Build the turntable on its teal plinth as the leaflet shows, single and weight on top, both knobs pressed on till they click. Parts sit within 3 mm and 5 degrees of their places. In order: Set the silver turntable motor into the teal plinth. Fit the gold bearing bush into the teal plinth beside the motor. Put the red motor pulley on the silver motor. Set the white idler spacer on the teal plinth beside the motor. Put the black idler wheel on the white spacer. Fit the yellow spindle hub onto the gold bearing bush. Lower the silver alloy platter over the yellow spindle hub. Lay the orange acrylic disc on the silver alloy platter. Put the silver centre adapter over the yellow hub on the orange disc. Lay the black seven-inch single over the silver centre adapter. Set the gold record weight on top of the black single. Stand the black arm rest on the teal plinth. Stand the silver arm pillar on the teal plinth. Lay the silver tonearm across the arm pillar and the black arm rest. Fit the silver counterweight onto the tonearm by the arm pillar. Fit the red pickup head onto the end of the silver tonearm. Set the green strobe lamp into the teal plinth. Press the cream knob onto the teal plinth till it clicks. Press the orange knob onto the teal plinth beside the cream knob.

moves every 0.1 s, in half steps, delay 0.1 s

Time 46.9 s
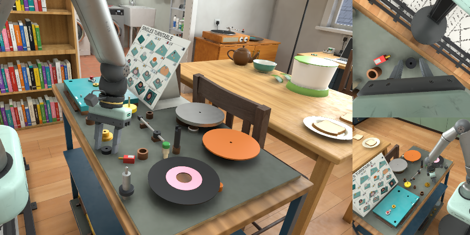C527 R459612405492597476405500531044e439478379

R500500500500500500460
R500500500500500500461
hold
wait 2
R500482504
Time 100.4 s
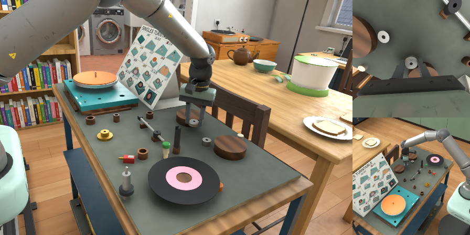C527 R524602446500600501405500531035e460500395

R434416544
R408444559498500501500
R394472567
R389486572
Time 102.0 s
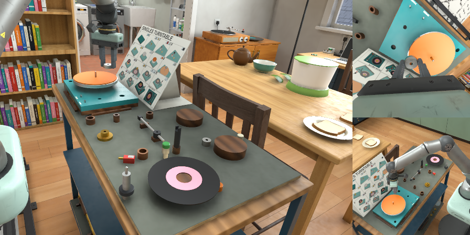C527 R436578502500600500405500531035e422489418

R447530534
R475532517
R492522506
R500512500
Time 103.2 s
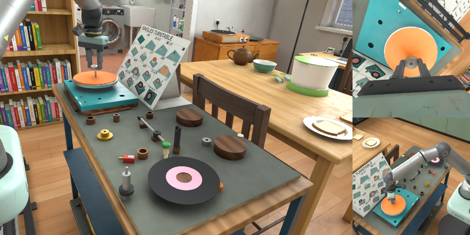C527 R423585511500600500405500531035e417494426

R501520502
R500518500
R499522498
R499526498
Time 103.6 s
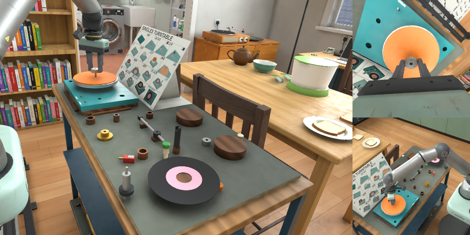C527 R423589511500600500405500531035e418496428

R500524500
R500518500e511506504
hold
R500502500
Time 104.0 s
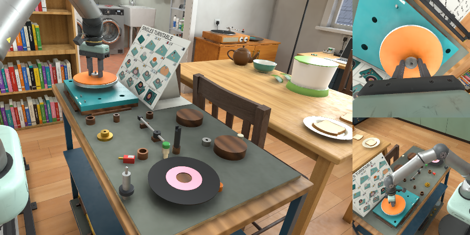C527 R423593511500600500405500531035e419497429

hold
hold
hold
R500500500500500500512
hold
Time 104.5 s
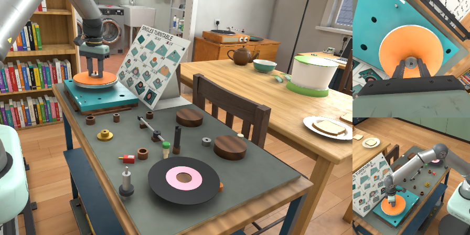C527 R423593511500600500405500531035e419497429

hold
hold
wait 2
R500482500
R500460500
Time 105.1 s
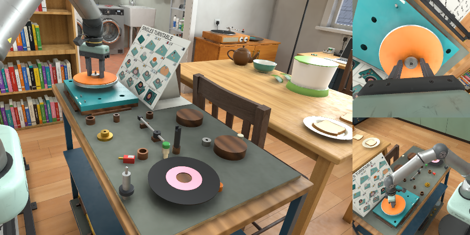C527 R423592511500600500405500531047e419496428

R501434497
R510422487497504499504
R542442451486516493500
R577472415476530489503
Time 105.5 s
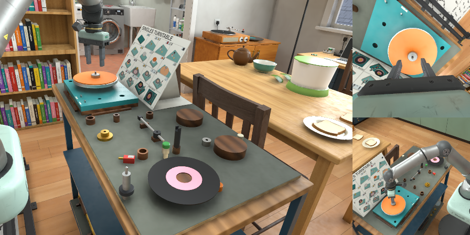C527 R425579508501600498406501534051e418492424

R592490395470536487500
R595496387468538486504
R593498388468538486500
R595498387467538484504
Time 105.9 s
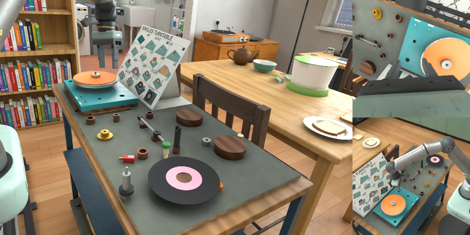C527 R447576483508596472421523557058e420487417

R593498388465538485500
R593498388465538485503
R593498388464538483500
R591496387464536483504
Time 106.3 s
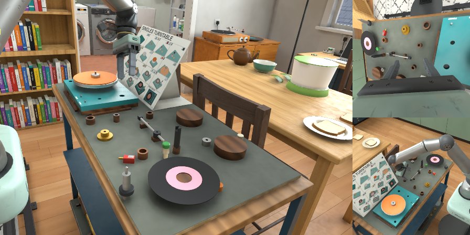C527 R465576461507586450441544567065e424488416

R590496390464536483500
R590494390464536483504
R590494391464534483500
R589494392462534483503
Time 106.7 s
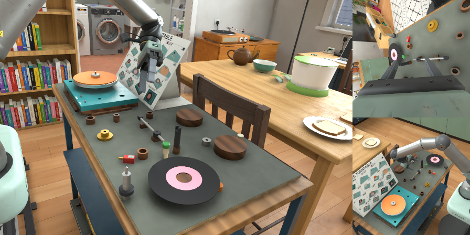C527 R488574434499567426470571564073e434494417

R589492392462534483500
R587494393462532483503
R585504394462530483500
R582520402463528485500
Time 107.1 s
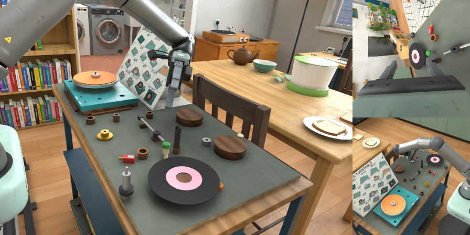C527 R507573410485544412494589546079e448506419

R570550415468524487500
R555580435474518490503
R533588460483512492500
R514578483494504496500e532560499
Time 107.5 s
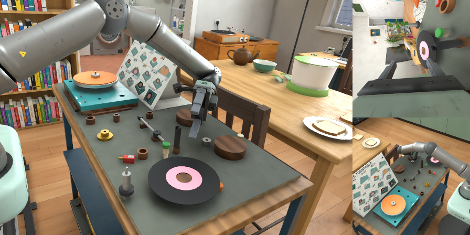C527 R519586396474529408506596528082e459521420

R504552494497500499500
R502530499
R500512500
R500504500
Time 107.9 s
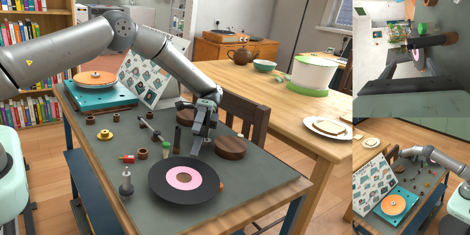C527 R520596395473527407508596526082e464531421

hold
hold
hold
R496506485
R490510467
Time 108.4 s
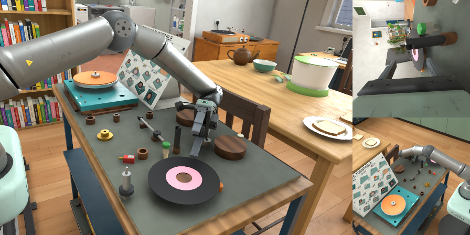C527 R519596394474527407508596526082e464531420

R490510461
R489510465
R493506479
hold
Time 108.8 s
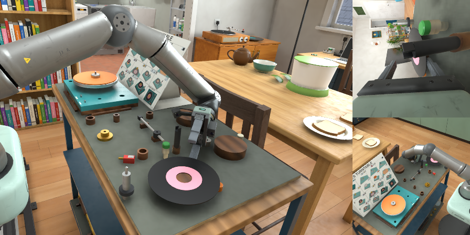C527 R517598386474527407508596526082e464528419

hold
R500502500500500500460
R500502500500500500460
R500500500500500500460
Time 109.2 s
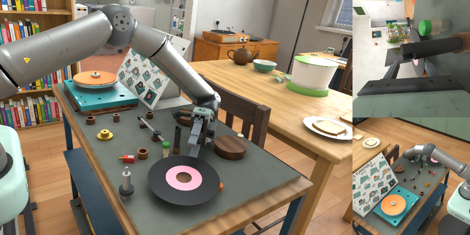C527 R517599386474527407508596526042e464528419

R500500500500500500460
R500500500500500500466
hold
hold
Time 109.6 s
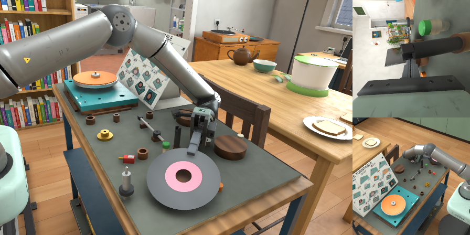C527 R517599386474527407508596526001e464528419

R501500502
R502498504
R502498504
R502498504
hold
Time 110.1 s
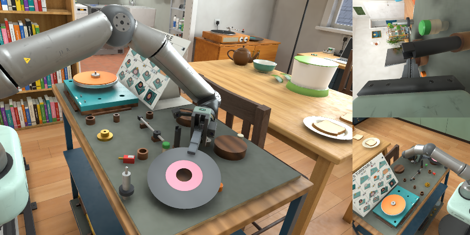C527 R518598387474527407508596526001e464528419

R499500503
R499500503
R501500502
hold
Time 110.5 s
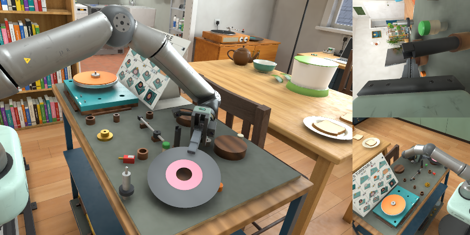C527 R518598388474527407508596526001e464528419

hold
R500482500
R499462503
R492442508500490500500
R486428517499480498500
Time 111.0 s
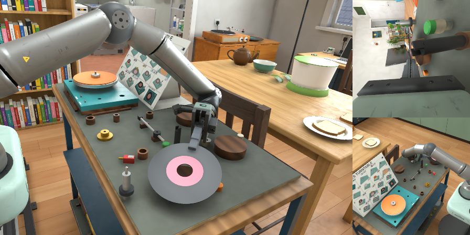C527 R517593388474527407507596526001e461522419

R466418538497464497500
R449422559497452497500
R431440578497450497500
R423462585497452497500
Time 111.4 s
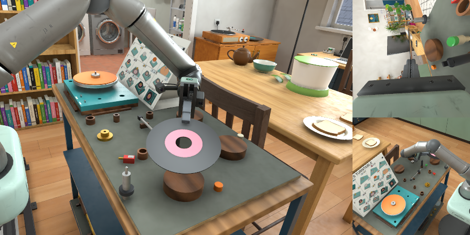C527 R509576398503526404502596526001e440503423

R419484589497456497500
R415494591497460497500e425470513
R416500593495464498500
R416500593497464497500
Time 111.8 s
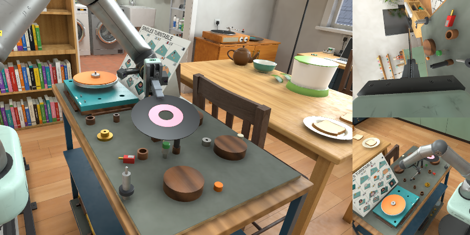C527 R490573418536523409495597523001e422495426

R414498594497462497500
R411498593497462497500
R412500594497462497500
R414500594497464499500
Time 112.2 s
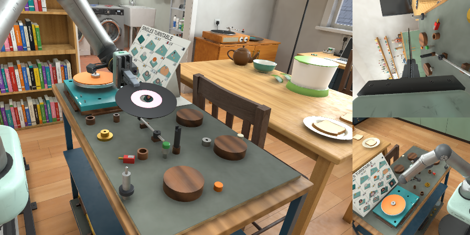C527 R474572436558520421492598519001e411494428

R414498594497464499500
R412498594497462497500
R413500596497462497500
R411500597497462497500
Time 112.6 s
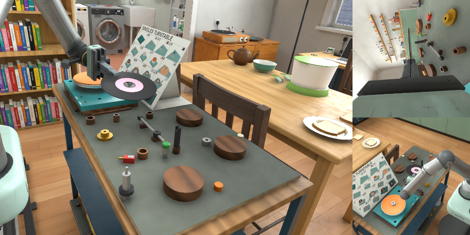C527 R454572457578518441489598514001e397495431

R410500595497462497500
R410500595497462497500
R409502598497460497500
R409504598498458496500
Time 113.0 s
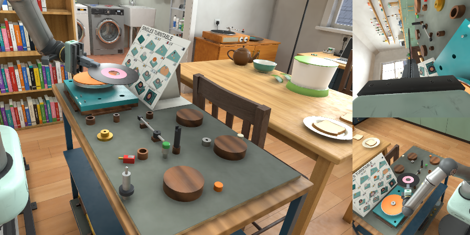C527 R432572481594515469487599508001e383501435

R413518596498454496500
R419534591496450495500
R438542573496452495500
R455540552497460497500
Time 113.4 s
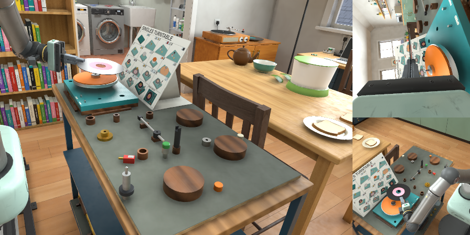C527 R413577501599512503488599501001e372508438

R473530533497472499500
R486518517500484500500
R496508506
R501504502500498500500
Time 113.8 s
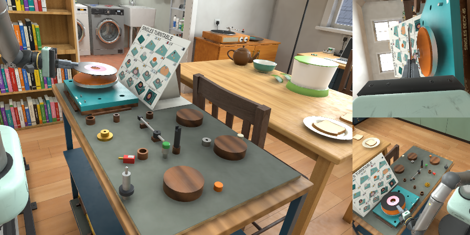C527 R407583507597511520489599498001e370509438

hold
hold
hold
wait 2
R500508500e507506506
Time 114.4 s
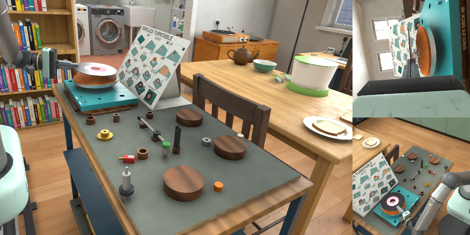C527 R407583508597511521489599498001e370509438

R502518499
R502522499
R499520498
R500516500
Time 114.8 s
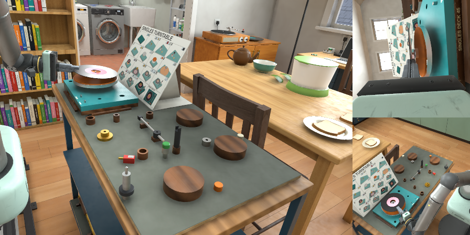C527 R408586507597511521489599498001e371511440

R500512500
hold
R497502499
hold
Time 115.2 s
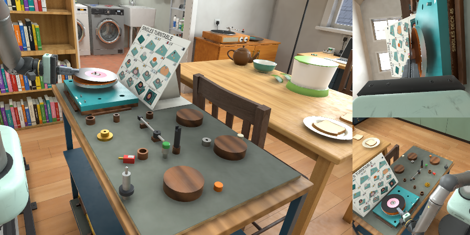C527 R408589507597511521489599498001e370513441

R496500500
R497502499499502498500
R499504498500502496500
R500506500500500496500
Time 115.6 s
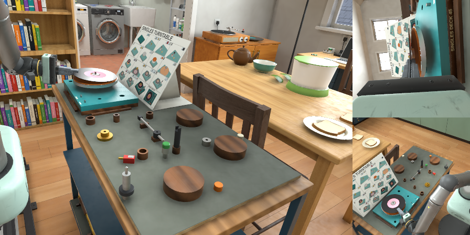C527 R407589507597510520490599498001e370514441

R500506500500498496500
hold
hold
R500500500
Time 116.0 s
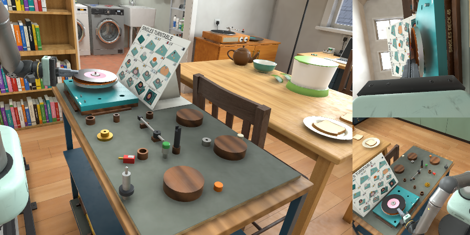C527 R407590507598508521493600498001e369515442

hold
R500500500500500500510
R500498500500500500508
R500498500
R500498500
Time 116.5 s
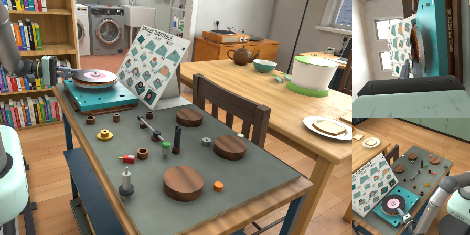C527 R407590507598508521493600498007e369515442

hold
R490498498
R481500497
R476500495
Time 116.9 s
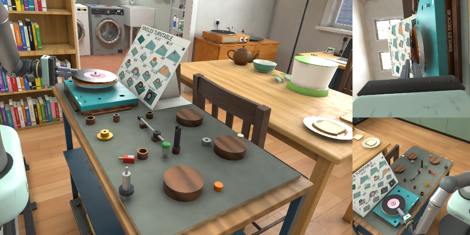C527 R405590507598508521493600498007e368515441

R476500495
R476500495
R479500496
R488500497
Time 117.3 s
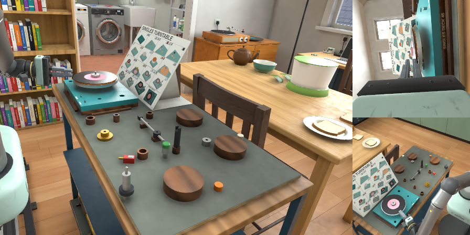C527 R400590506598508521493600498007e366516441

hold
R500500500
hold
R500496500
R496484500
R491470495498502501500
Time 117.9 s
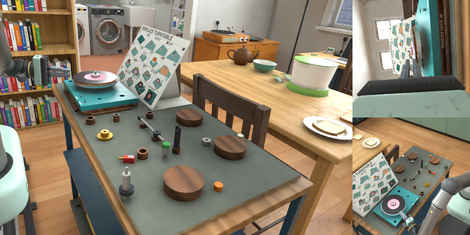C527 R399589506598508521493600498007e366515440

R502466480488510512500
R517468462474516526500
R532476447462524538500
R538486436454528544505
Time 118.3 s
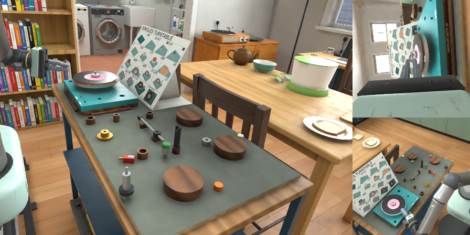C527 R401582500597523510479597486007e373503435

R544490431453530548500
R546492424456530549503
R555506411462526553500
R565520398472522556509
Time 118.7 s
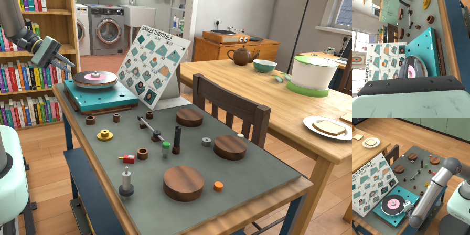C527 R410580484581554478442573464015e390492428

R569528392482520554500
R568532395492518551508
R571532396500518550500
R569532398505516548506
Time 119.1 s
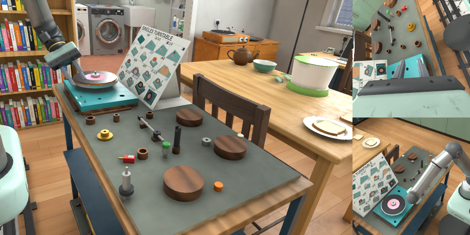C527 R426586461550577461414540468032e406481412

R569532403514514544500
R568534405524514540500
R568538410535516535500
R564540420542518528500
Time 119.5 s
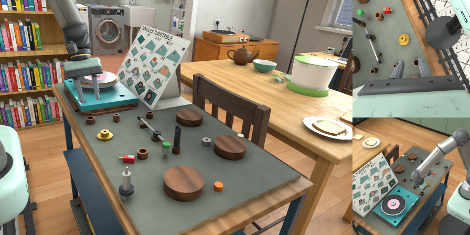C527 R439593441522592467403515479038e413475398

R553534436542518521500
R540528452535514515503
R528518468524508509500
R514508483512504503500
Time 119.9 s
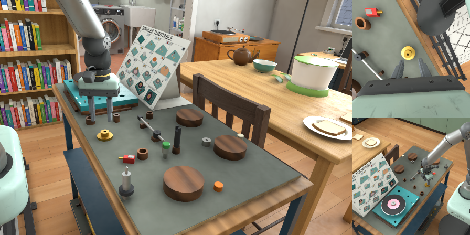C527 R452601426501600496400501495041e419471382

R506504493
hold
hold
hold
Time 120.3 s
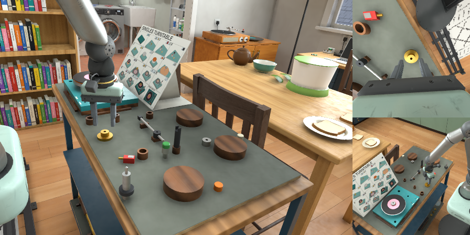C527 R453602424501600500400501496041e419471381

hold
R500516500501500502500
R500534500
R500542500
R500536500
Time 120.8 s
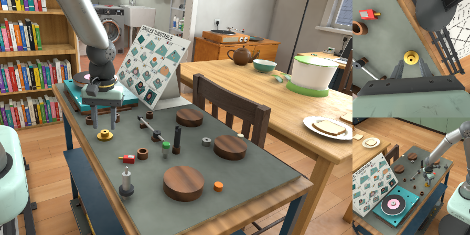C527 R453607425500600500400500496041e424473385

R500520500
R500506500
hold
R500500500500500500460
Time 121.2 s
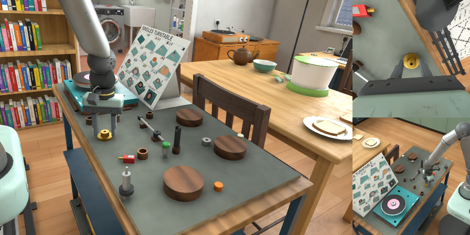C527 R453611425500600500400500496041e426474387

R500500500500500500460
R500500500500500500470
hold
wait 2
R499484503
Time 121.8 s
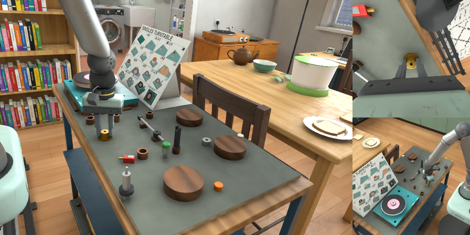C527 R453611425500600500400500496025e426475387

R498462505
R494436516
R489414531
R482406554
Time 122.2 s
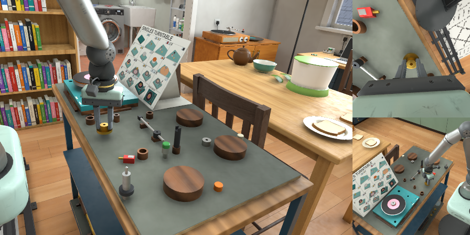C527 R452600427500600500400500496025e417470380

R474414576
R468438597
R461462612
R460478620
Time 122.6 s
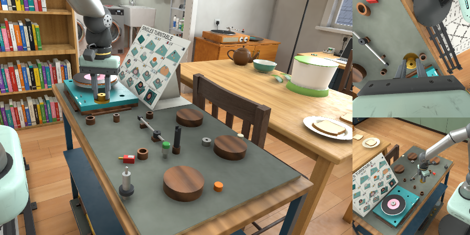C527 R446584445500600500400500496025e413470383

R458482620
R458482620
R456480621
R458480620
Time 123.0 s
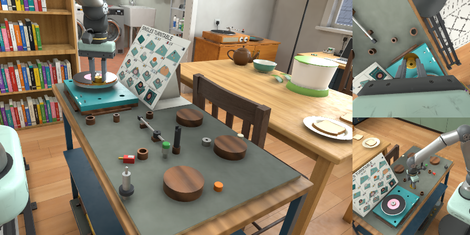C527 R438580468500600500400500496025e417474394

R458482620
R459492618
R460502611
R470516587
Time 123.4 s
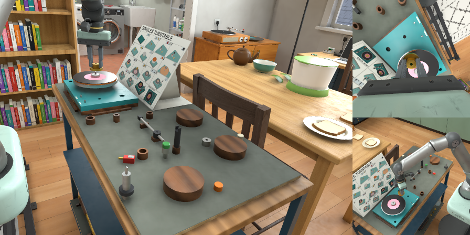C527 R428577495500600500400500496025e419484412

R479526561
R490524537
R495516519
R497506508
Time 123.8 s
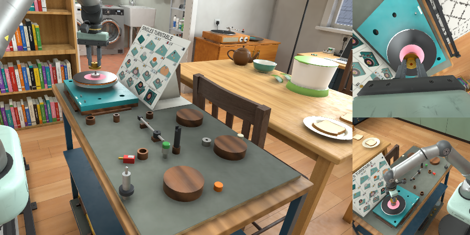C527 R423582510500600500400500496025e419494425

hold
hold
hold
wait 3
R501506497
